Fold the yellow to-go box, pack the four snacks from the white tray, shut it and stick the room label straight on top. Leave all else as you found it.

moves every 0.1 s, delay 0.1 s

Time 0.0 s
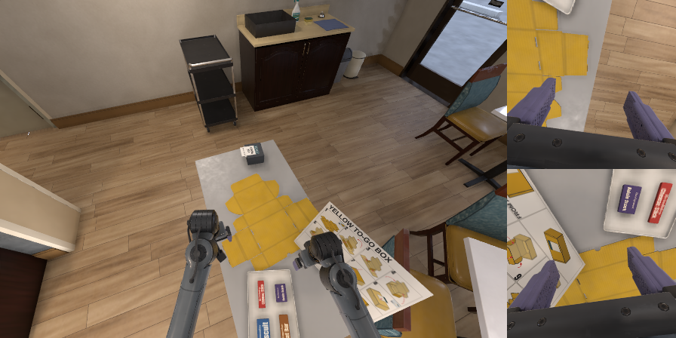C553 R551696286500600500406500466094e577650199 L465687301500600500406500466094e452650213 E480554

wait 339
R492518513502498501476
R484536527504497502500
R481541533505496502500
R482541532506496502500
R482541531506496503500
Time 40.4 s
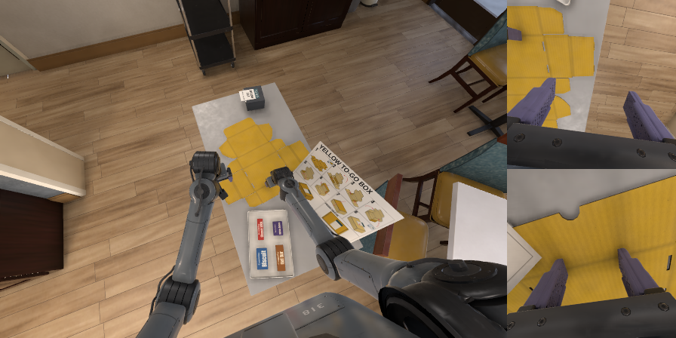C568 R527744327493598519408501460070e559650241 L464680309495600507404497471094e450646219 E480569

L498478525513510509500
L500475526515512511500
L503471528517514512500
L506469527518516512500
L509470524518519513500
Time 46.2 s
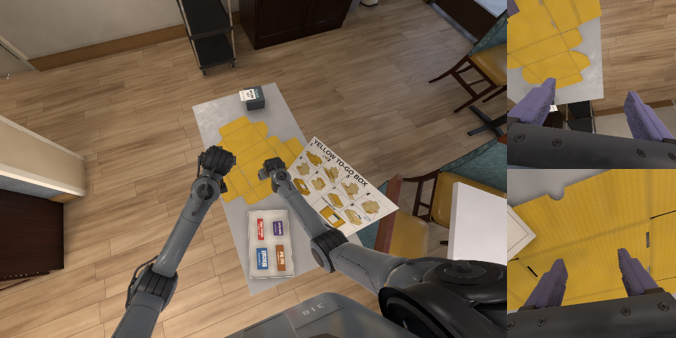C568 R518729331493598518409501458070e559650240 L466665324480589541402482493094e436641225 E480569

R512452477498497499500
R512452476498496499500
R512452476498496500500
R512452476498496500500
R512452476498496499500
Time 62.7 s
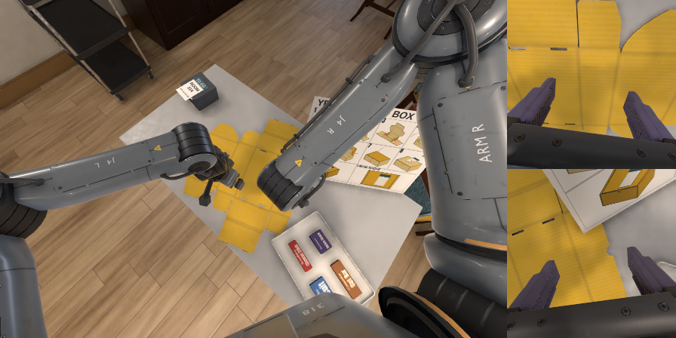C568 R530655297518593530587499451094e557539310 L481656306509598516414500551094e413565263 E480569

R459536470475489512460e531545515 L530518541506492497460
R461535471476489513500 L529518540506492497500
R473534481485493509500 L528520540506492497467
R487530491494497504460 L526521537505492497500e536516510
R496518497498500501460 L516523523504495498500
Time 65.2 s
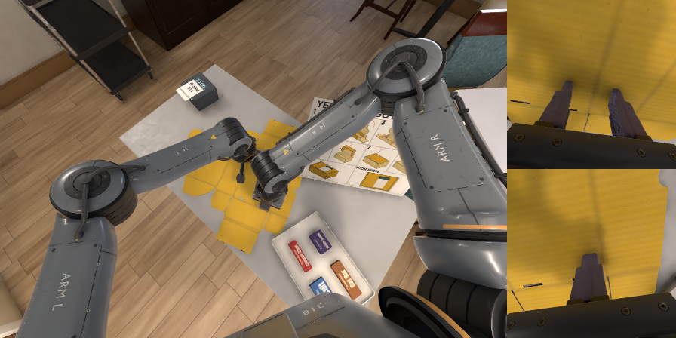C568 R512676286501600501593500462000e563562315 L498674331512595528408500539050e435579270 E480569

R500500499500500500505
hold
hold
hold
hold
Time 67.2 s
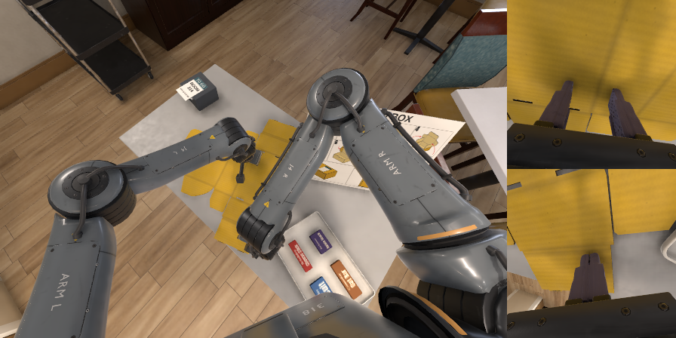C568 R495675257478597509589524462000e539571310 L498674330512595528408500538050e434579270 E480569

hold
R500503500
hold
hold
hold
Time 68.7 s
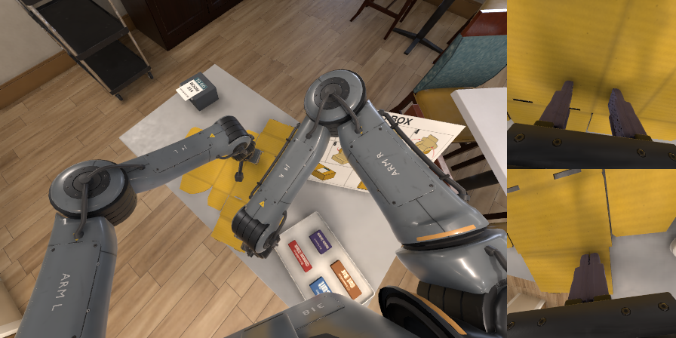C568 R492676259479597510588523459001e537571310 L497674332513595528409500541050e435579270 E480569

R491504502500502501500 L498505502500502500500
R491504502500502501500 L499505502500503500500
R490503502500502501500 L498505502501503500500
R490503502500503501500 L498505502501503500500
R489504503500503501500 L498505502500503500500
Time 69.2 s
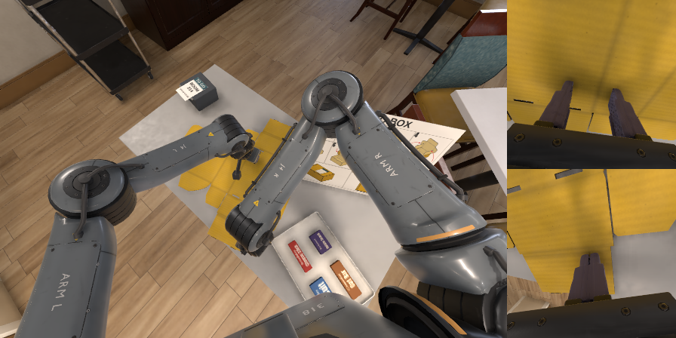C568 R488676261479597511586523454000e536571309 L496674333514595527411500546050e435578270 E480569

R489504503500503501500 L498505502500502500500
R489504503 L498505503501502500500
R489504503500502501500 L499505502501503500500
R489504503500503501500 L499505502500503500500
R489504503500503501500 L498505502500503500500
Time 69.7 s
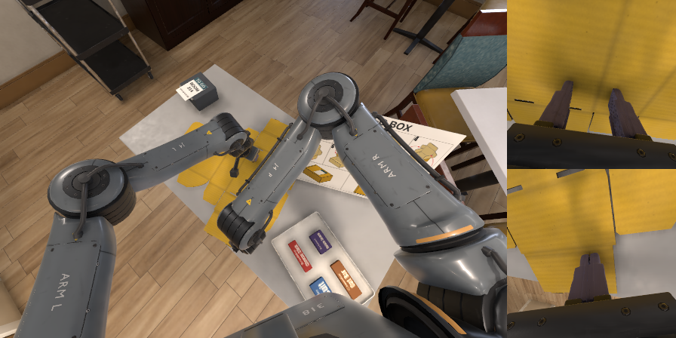C568 R484675263480597512584523450000e534571308 L496674334515595526413500550050e435578270 E480569

R490505503500503501500 L498505503500503500500
R489504503500503501500 L498505503500503500500
R490504503500502501500 L499505502501503500500
R490504503500502501500 L499505502501503500500
R490504503500503501500 L499505502
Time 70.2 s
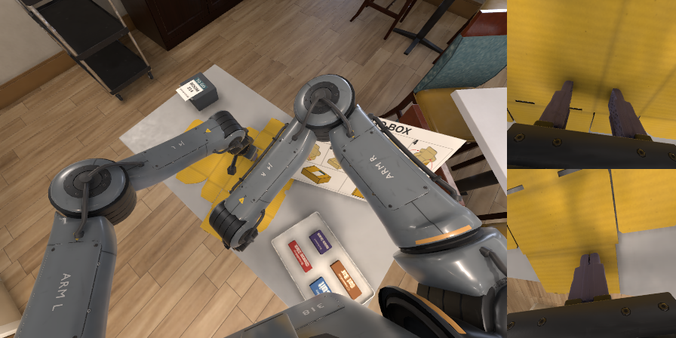C568 R480675265481597513581523446000e532572307 L495674336516595525416500555050e435578271 E480569

R491504503 L499505502500502500500
R491505503500502501500 L499505502500503500500
R492504503500502501500e496499498 L499505502
R492504503500502501500e496499498 L499505502501502500500
R492504502501502501500e496504498 L499505501501502500500
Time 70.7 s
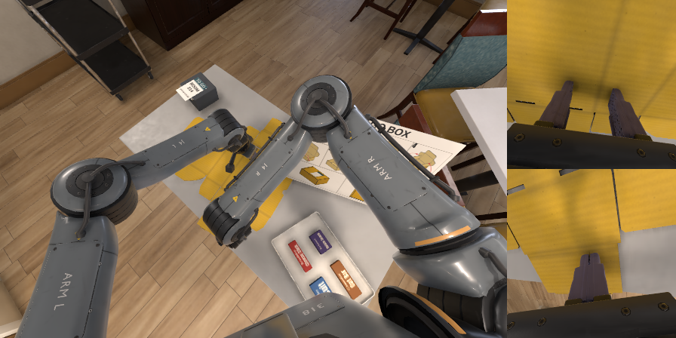C568 R477676267481597514579523443000e531571307 L495675337517595524418500558050e436578271 E480569

R493504502501502501500e497504499 L499505501501502500500
R494504502500502501500 L499505502
R494504502 L500505502500501500500
R495505502500501501500 L500505502500501500500
L500505500501501500500
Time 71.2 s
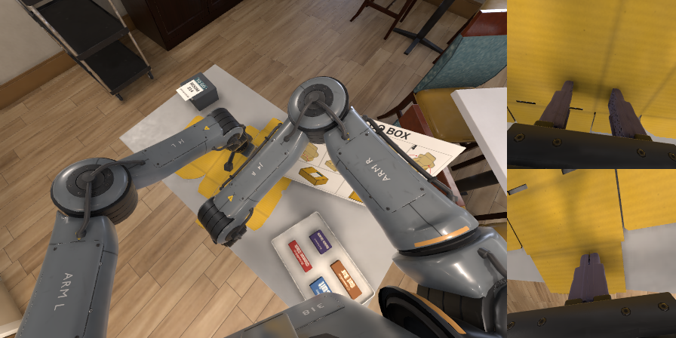C568 R474675268481597514577524441000e530571306 L494674338518596524420500560050e436578271 E480569

R498505500
L500505500
hold
hold
hold
R500504499
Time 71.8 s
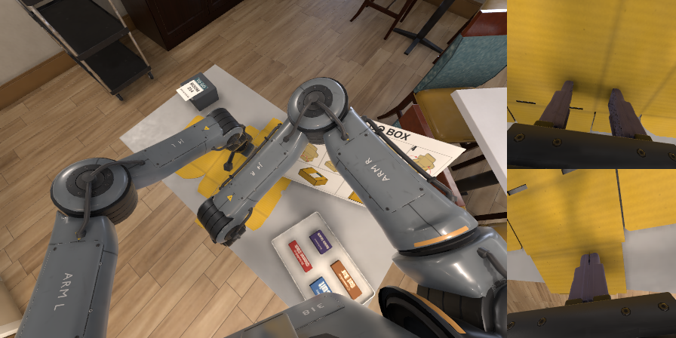C568 R474676268481597515577524440000e530572306 L494674338518595524420500560050e436578271 E480569

hold
hold
hold
R502489500500500500540
R507477503500500499540
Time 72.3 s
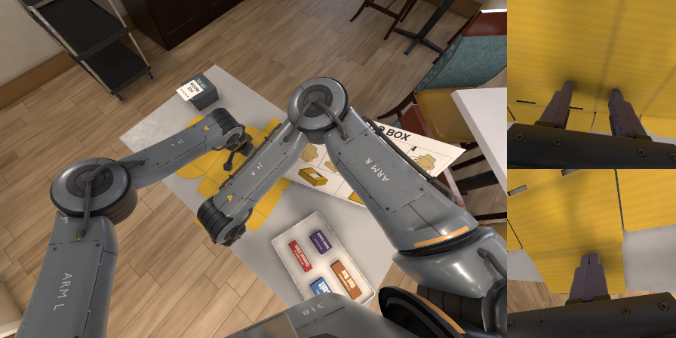C568 R474674268481597515577524440000e530570306 L494675338518595524420500560050e436578271 E480569

R523478514503499495540
R541486524505499490540e516479507
R549492528505499488540e518481507
R550495530505499488540e521483507
R551496531506499488540e521486506
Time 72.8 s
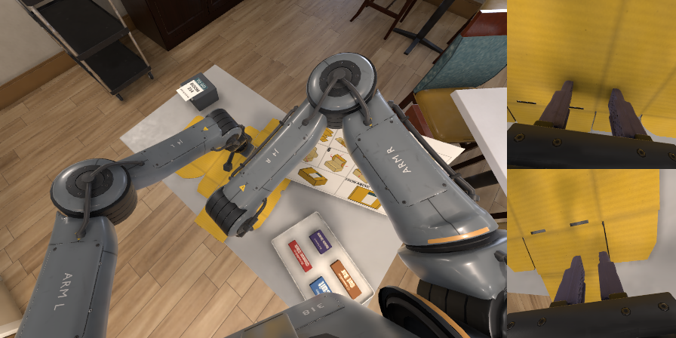C568 R492667279495598521580517443037e540560310 L494675337519595524420501561050e435578271 E480569

R551496530506499489540e517479503
R551496530506499488536e513475501
R550496531506500488500e514481501
R550496530506500488500e518488503
R547495528505499489500e518492502
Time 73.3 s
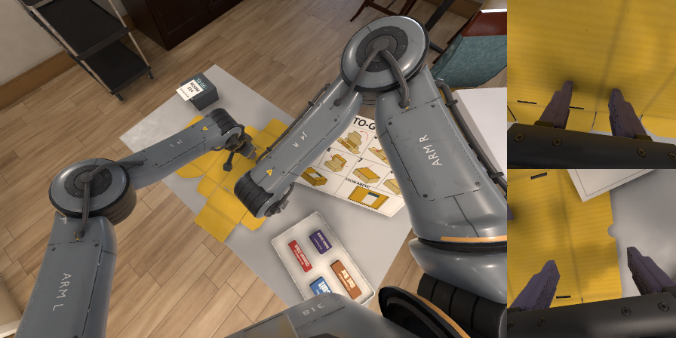C568 R520664296515594532583505445094e550550312 L494675337519595524420501561050e435578271 E480569

R529497517503499493500
hold
R500500500
hold
hold
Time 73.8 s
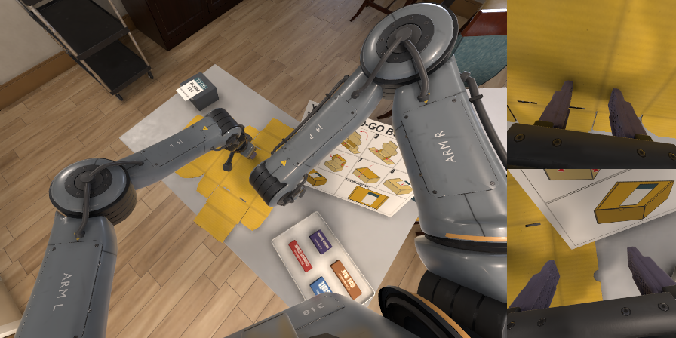C568 R530663302522591535584500446094e553549312 L494675337519595524420501561050e436578271 E480569

hold
R505510507500499500500
R510519515
R510519514500499500500
R506515509500499500500
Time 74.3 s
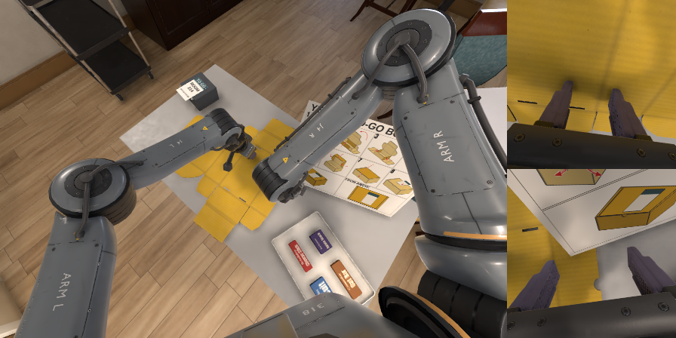C568 R533668306522591535585500447094e557553313 L494675337519595524420501561050e435578271 E480569

R504512505500499500500
R503510502
R503506500
R503502499
R504500498
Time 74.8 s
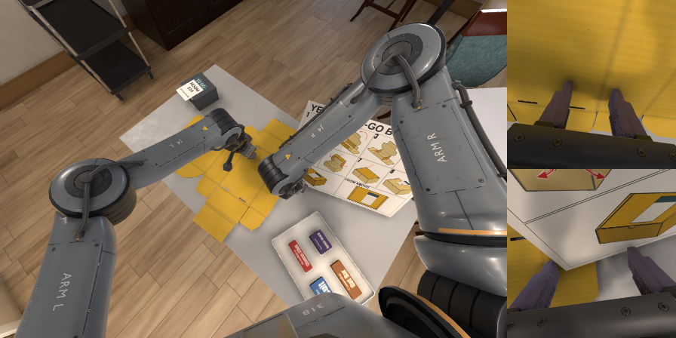C568 R535673308522591536585500448094e558556314 L494675337519595524420501561050e436578271 E480569

R504500498
hold
hold
hold
hold
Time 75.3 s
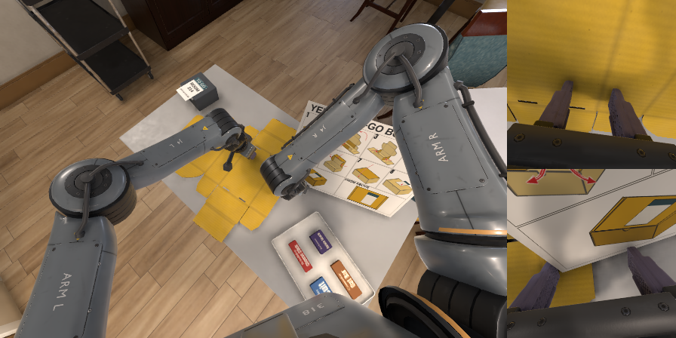C568 R536673308522591536585500448094e559556314 L494675337519595523420501561050e436578271 E480569

R501500499
hold
hold
R501500499
hold
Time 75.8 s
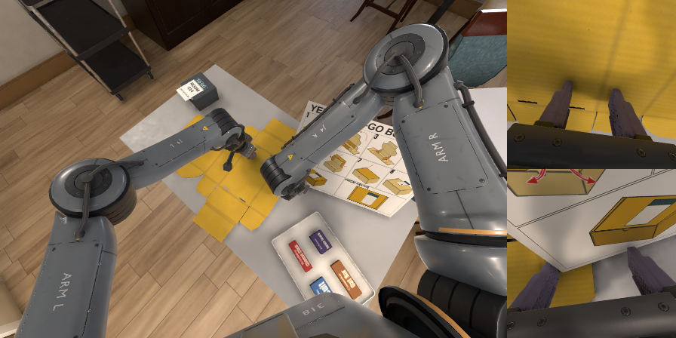C568 R536673307522591536585500448094e559556314 L494675337519595524420501561050e436578271 E480569

R501500499
R502500498
L500505501
R503500498
R503500498
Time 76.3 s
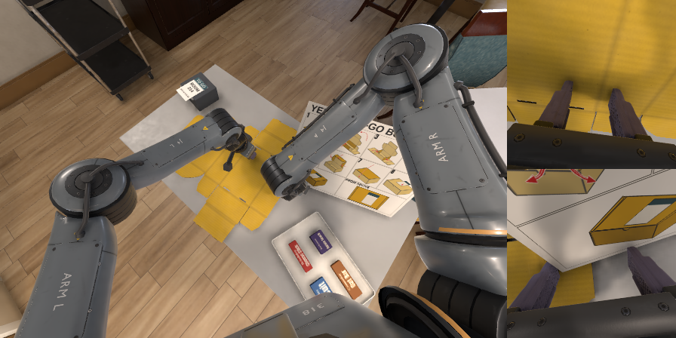C568 R536673307522591536585500448094e559556314 L494675337519595523420501561050e436578271 E480569

R503500498
R503500498 L499506501
R503500497
R504500497
hold
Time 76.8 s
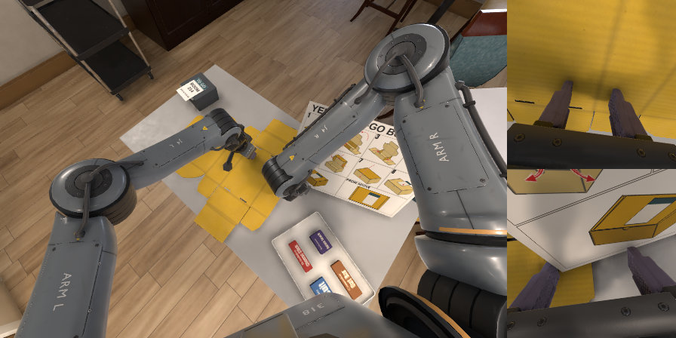C568 R537673307522591536586500448094e560556314 L494675338520595523420502561051e435578270 E480569

R504500498 L499506501
hold
R504499498
R504499497 L499507501
hold
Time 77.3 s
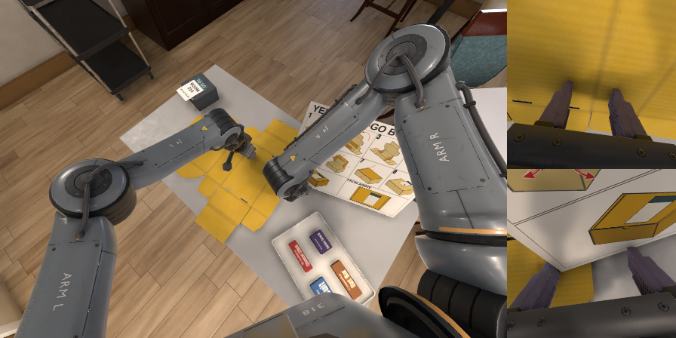C568 R538673306522591535586500448094e560556314 L494675338520595523420502561050e435578270 E480569

R504499497 L499507501
R504499498
hold
hold
hold
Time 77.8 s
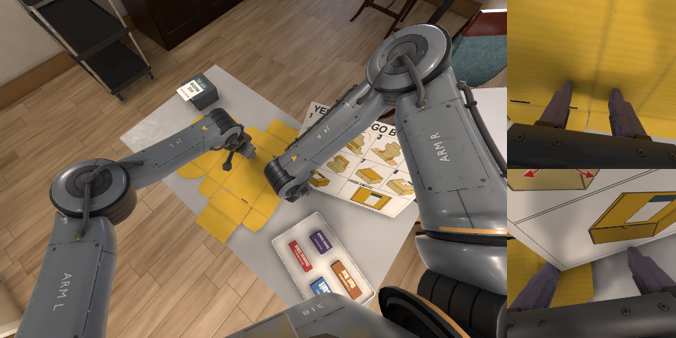C568 R538673306522591535586500448094e561556314 L494675338520595523420502561049e435578270 E480569

L500508500
hold
L500509500
L500510500
L500511500
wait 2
R502499498 L499512500
L498512500
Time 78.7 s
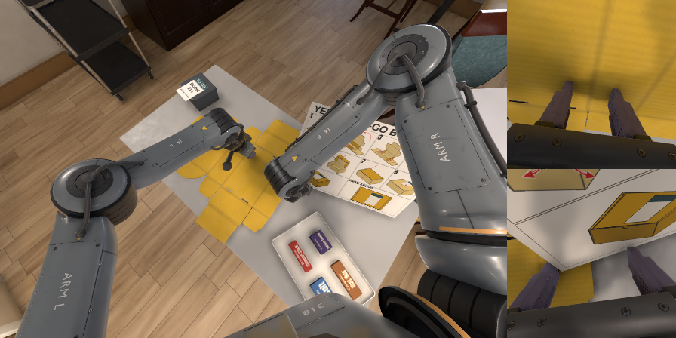C568 R539673306522591535586500448094e561556314 L494675338520595523421502561049e436578270 E480569

R503499497 L497511501
R504499497
R505500496 L496512501
L495512502
R506499495
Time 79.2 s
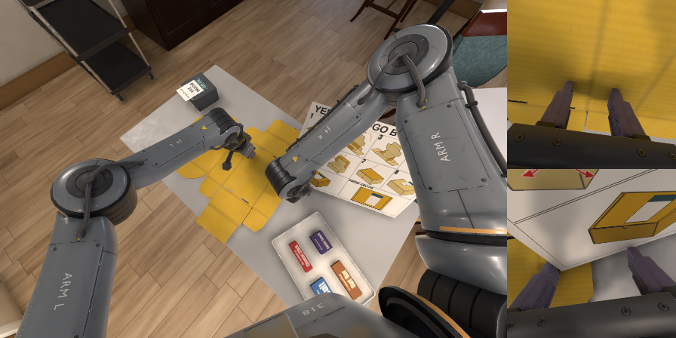C568 R539673306521591536586500449094e561556314 L494675338520595523421502561047e436578270 E480569

L494511502
hold
R506499495
hold
hold
hold
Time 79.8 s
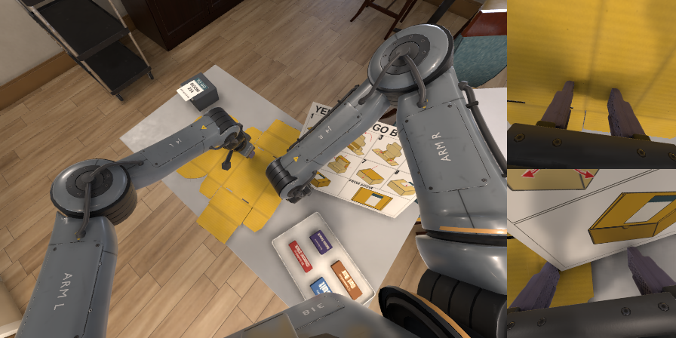C568 R539673306521591536586500449094e562556314 L493675339520595523421502561048e436578270 E480569

hold
hold
hold
hold
hold
hold
R505500496
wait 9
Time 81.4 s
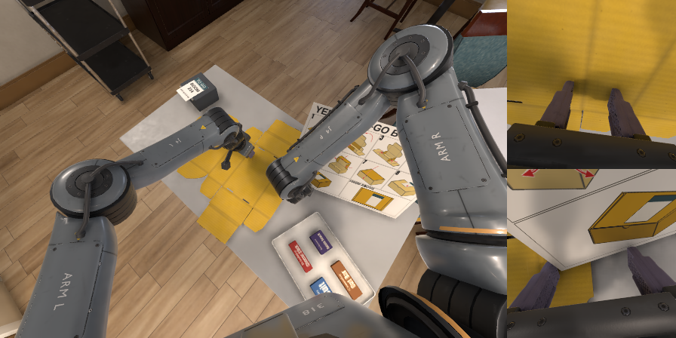C568 R539673305521591536586500449094e562556314 L493675339520595524421501561048e436578270 E480569

hold
R499499500 L498498499501499502511
R493497501500501500476e490495498 L497485497501501502500e495486501
R483485497e487487497 L494480490501511505500e493477501
R475476497498501502500e491482496 L486483483500522509500
R468484513494501504500 L482491476500529511500
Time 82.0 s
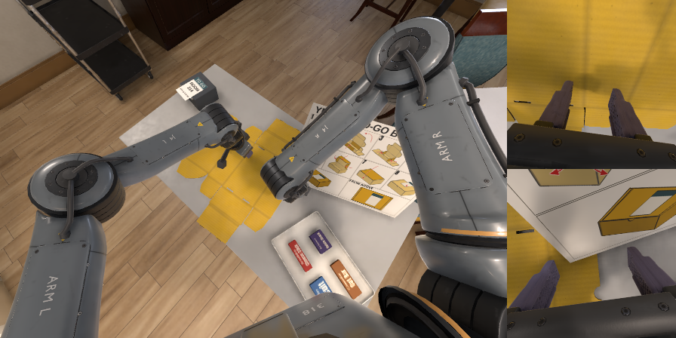C568 R533668305521592534585500447087e558551313 L489669335516596521432495573059e432570271 E480569

R460497533491501506500e520501502 L481495472500532512500
R457502545490502507500e521514504 L480496472499533512500
R457503546489502507500e513521504 L479496472499533512500
R458503546489502507500e502522503 L478497472500533512500
R458503545489502507500e487517501 L478497472500533512500
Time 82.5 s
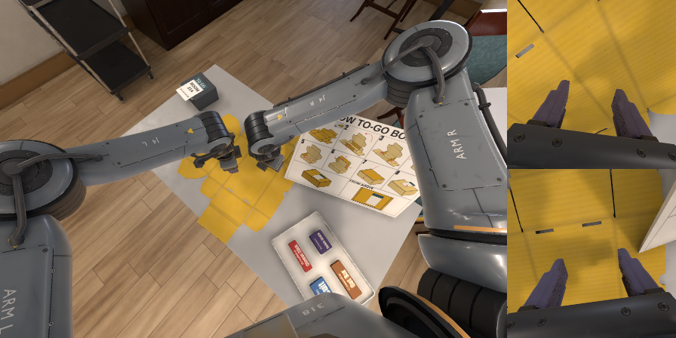C568 R511667327511598515583500445070e564558315 L478666319505599515491486599059e426558269 E480569

R457503545490502508500e476514499 L479496473499532512500
R459505544491502508500e469515497 L479496473499532512500
R471515531493502505500 L479497475499532512500
R484523516497501503500 L477498476500530511500e488492494
R494519506 L468500474503520507500e461509486
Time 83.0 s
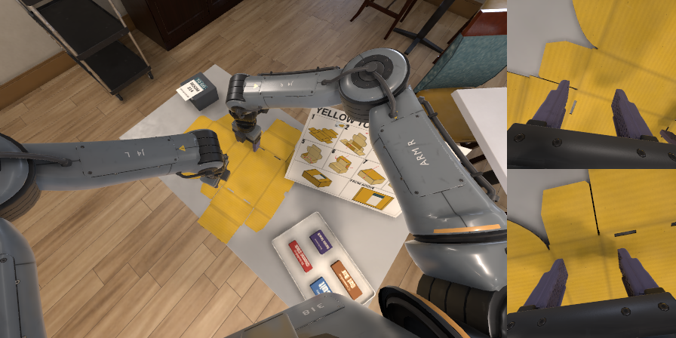C568 R493674346500600500581500442070e549567313 L464664304491598517555491583059e423547266 E480569

R498510502 L462502473505508503500e446517478
R499506500500500500500 L473502483504502501500e464512483
R500505500 L491501495
R501506500
R501507500
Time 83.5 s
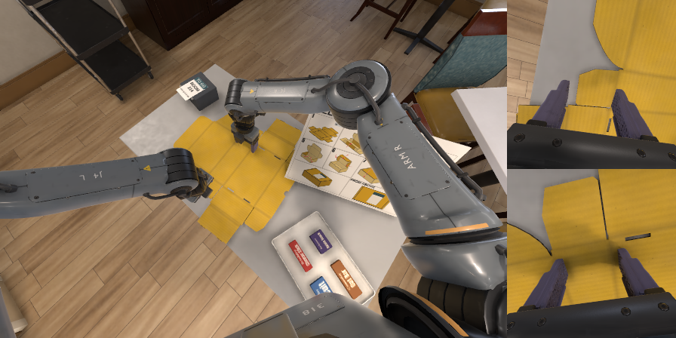C568 R492676346501600499581499442070e547569313 L455665298490597522558488580059e408552259 E480569

hold
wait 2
L500500499
hold
L502510501500499500500
R501508499 L505525503
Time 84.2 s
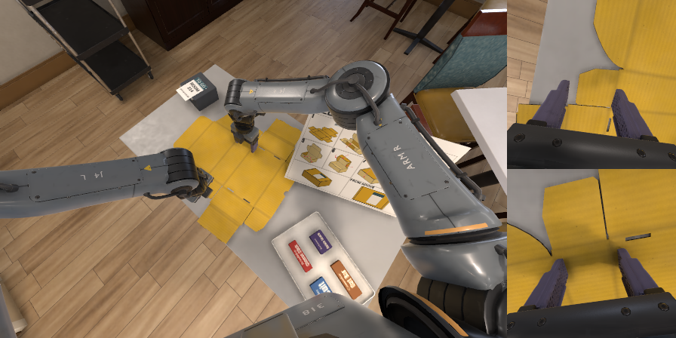C568 R492676346501600499581499442069e547569313 L455666298490597522557488581059e409553260 E480569

L506527503
L504517502
R501509499 L502507503
R501510499 L503502504
L504501504
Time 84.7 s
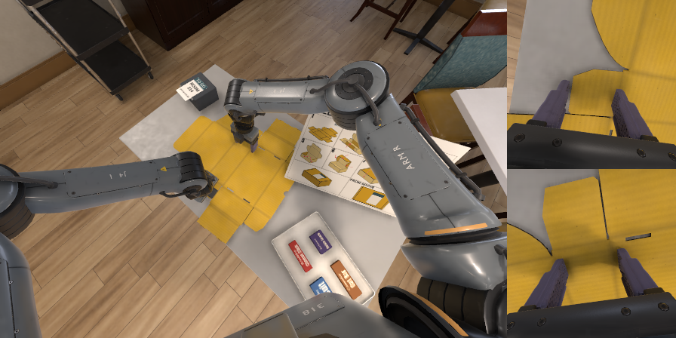C568 R492676346501600499581499442069e547570313 L457675300490597522557488581060e412560263 E480569

L505500504
L505498505
L504497504
L504493504
R501510497 L505487505
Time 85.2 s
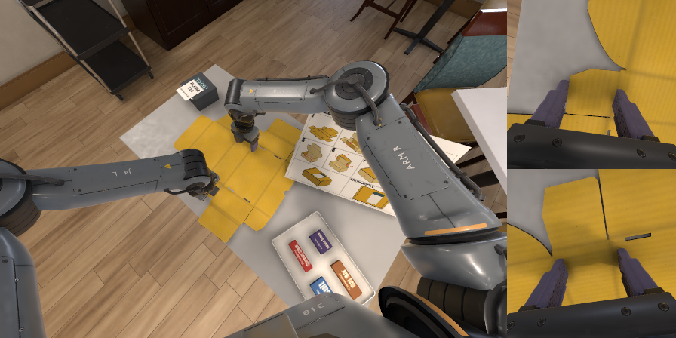C568 R492676347501600500581499442069e547569313 L458673301489597520558489581062e413559263 E480569

L506482507502499498500e501487499
L508479510503499498500
L511478513504500497500
L514479517505500496500
L516484520506500495500
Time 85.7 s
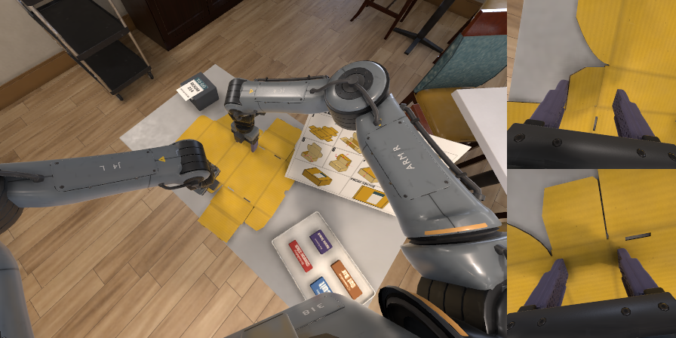C568 R493676347501600500581499441069e547569313 L461663305491597523557486581062e414552263 E480569

L518490524507500495500
L520498526508500495500
L521506527508500494500
L518518523507500495500
L515527518506499496500e511520508
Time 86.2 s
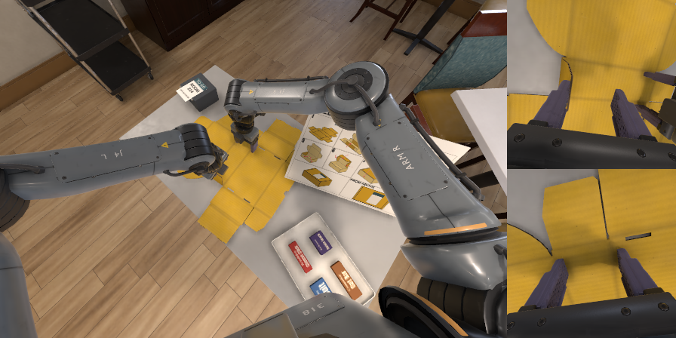C568 R492676346501600499581499441069e547570312 L471659320499594533555473579056e417554264 E480569

L510531511503500497500
L509521511503500498500
L505516506
L502510502
L501506500
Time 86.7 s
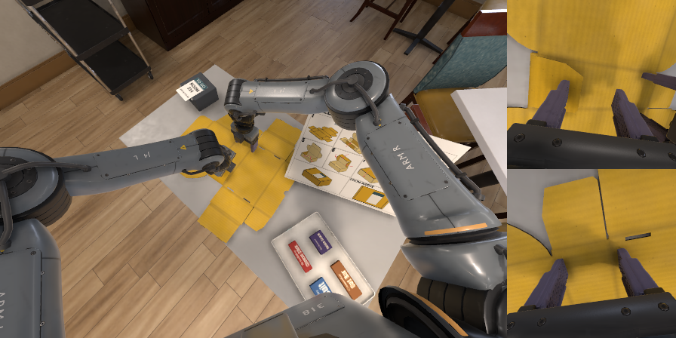C568 R492676347501600500581499441069e547570312 L474670325501593536554469578059e422562267 E480569

L500506499
L500505499
hold
L497493488498500501500
L493479471496501502485
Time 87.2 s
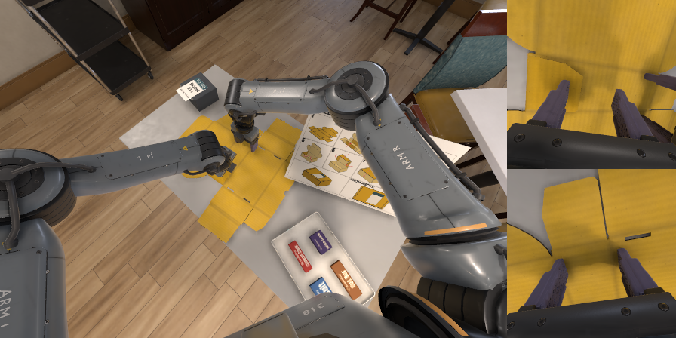C568 R492676347501600500581499441069e547570312 L474670323500594535555470578059e421562267 E480569

L490469461494501502500
L488466460493501502500e484469488
L491474469492509504500
L494488481490520506500
L497496490489527506500
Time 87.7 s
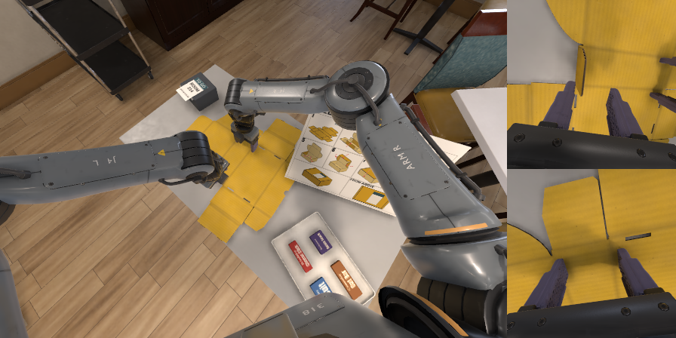C568 R492676347501600500581499441069e547569313 L469656307498597523568484572044e415548262 E480569

L498498494489529506500
L497498495489528507500
L497498495489528507500e518488505
L497499495490529506500e521488505
L497499496490528506500
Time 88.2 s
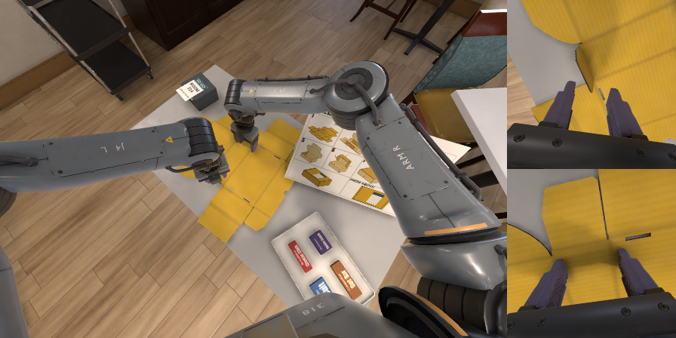C568 R492676347501600500581499441069e547570312 L468655304494600505596505526044e423543264 E480569

L497500496492521505500
hold
hold
L500500498
hold
hold
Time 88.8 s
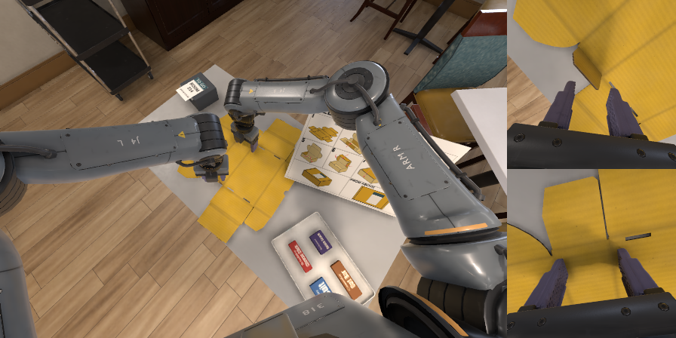C568 R492676347501600500581499441069e547569313 L467654304490599500599510507044e428541265 E480569

L500501498
L500501497
hold
L500501498
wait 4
L500503499
L500513500
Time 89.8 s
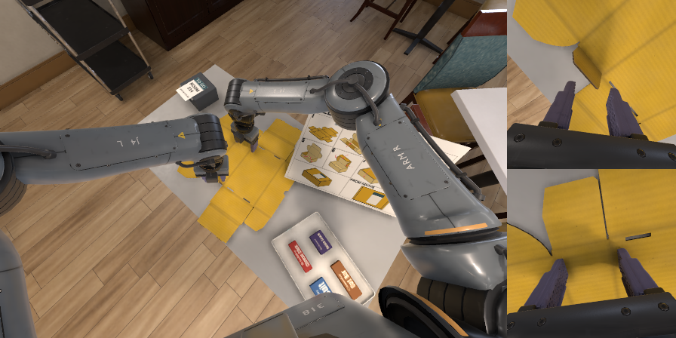C568 R492676347501600500581499441069e547569313 L467655303490599500599510507044e428542266 E480569

L501524501500501500500
L501530501
R501507497 L500531499500500500478
R502494498 L500526499
R505480497501499501524 L502519499
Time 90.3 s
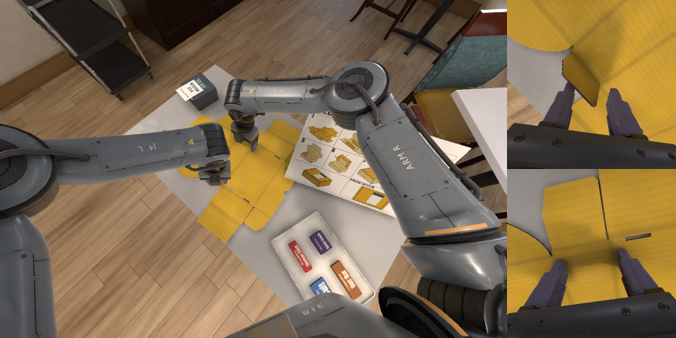C568 R493676346501600499581499441070e548569313 L467668304489599499599511507044e430552269 E480569

R516474488504498499500 L503512500
R528479475507498496500 L503508501
R535489463508498494500 L503506500
R538495458509498493500e526483501 L502506499
R540497457510498493500 L501504499
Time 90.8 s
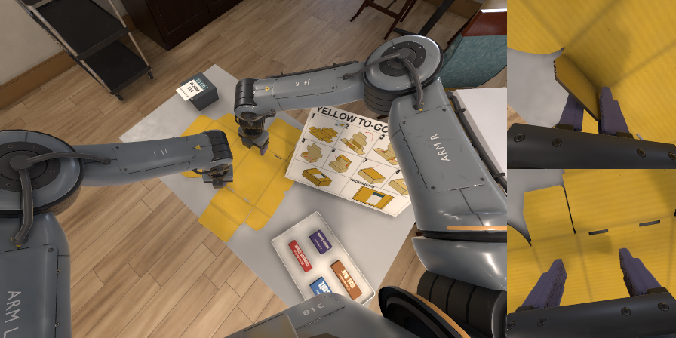C568 R505666334507599511583500444088e564558315 L469674304490599500599510507022e432556270 E480569

R540496457510498494500
R540497456509498493500
R539497457509498493500e496494499
R538497457509497493500e478487497
R536496460509498493500e466484496
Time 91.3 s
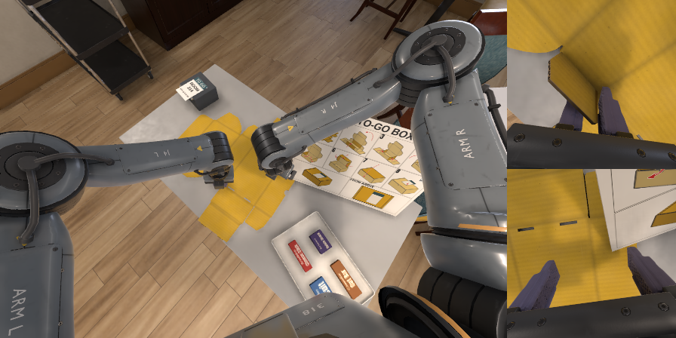C568 R527664310517594530585501448094e565553314 L469675304490599500599510507022e432556270 E480569

R522498476506499496500e472490496
R508500492e488496498
hold
hold
hold
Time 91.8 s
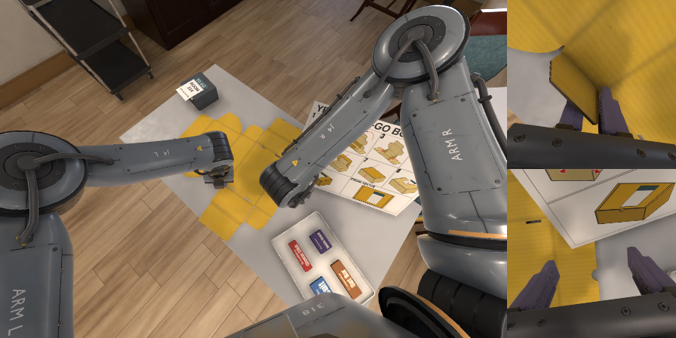C568 R535663301521591537586501449094e558550313 L469674304490599500599510507022e432556270 E480569

hold
L500500501
R499501500 L500500502
hold
hold
